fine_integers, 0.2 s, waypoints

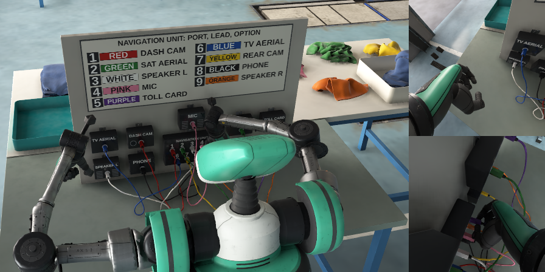R 658 -86 123, 35 39 -85, -1 -91 -42, 0, tips 16 38 104, 19 56 109, 6 45 63, -10 43 56, -22 42 51. L 458 387 250, 10 -40 -91, -62 -74 26, 12, tips 17 -28 106, 17 -66 108, 6 -43 75, -10 -40 66, -21 -39 59. Base. Camera -833 367 1272, 79 -23 -57, -25 -97 3
65795,-8625,12286,-26737,1138,-4750,0,1620,3810,10394,1853,5647,10867,610,4464,6305,-997,4295,5587,-2190,4203,5098,45762,38725,24997,26168,-8893,3271,1231,1744,-2758,10627,1736,-6641,10770,579,-4336,7465,-973,-4031,6613,-2128,-3882,5940,0,0,0

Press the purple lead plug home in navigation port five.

66517,-8613,12752,-26715,1082,-4805,0,2036,5603,9337,2269,3653,9441,611,4467,6297,-1008,4319,5563,-2155,4203,5097,45870,38758,24921,26163,-8888,3256,1266,1725,-2691,10675,1740,-6685,10751,571,-4346,7467,-975,-4037,6628,-2079,-3898,5911,-1,0,0
